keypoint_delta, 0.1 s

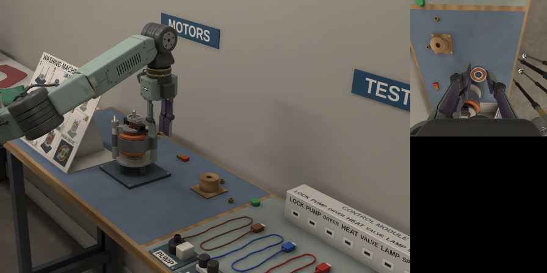R -101 578 1427, 0 100 0, -76 0 -64, 30. Base. Camera 791, 1 38 92, 100 -4 0

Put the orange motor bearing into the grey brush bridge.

R473482554476500481522499520 B500500500
